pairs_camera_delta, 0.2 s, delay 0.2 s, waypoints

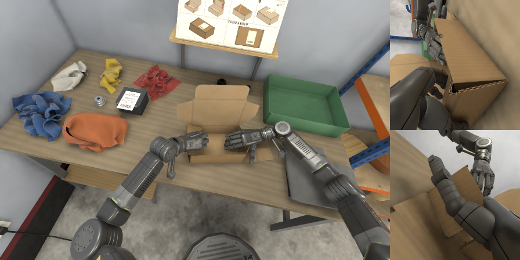R 187 79 858, -60 34 72, -77 -3 -63, 17, tips 108 70 36, 22 106 124, 5 98 125, -13 87 121, -32 102 104. L -8 51 789, -5 -13 99, -100 3 -4, 60, tips 14 -14 124, 20 -90 124, 6 -88 127, -17 -86 120, -27 -77 109. Base. Camera 734, 6 -55 -83

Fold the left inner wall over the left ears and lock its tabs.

R: position x=-1 y=+8 z=+8 rotation rx=-1.0 ry=+0.4 rz=-0.5 grip=-1 thumb thumb_x=+0 thumb_y=+1 thumb_z=-1 index index_x=+1 index_y=+1 index_z=-1 middle middle_x=+4 middle_y=+0 middle_z=+1 ring ring_x=+0 ring_y=+0 ring_z=+0 little little_x=+0 little_y=+1 little_z=-1 | L: position x=-1 y=-7 z=-7 rotation rx=-3.6 ry=+2.0 rz=-1.8 grip=+18 thumb thumb_x=+1 thumb_y=+16 thumb_z=-1 index index_x=+0 index_y=-9 index_z=+1 middle middle_x=-2 middle_y=-10 middle_z=-2 ring ring_x=+2 ring_y=-10 ring_z=+1 little little_x=+0 little_y=-16 little_z=-1 | base forward=+1 left=+0 turn_left=+0.0
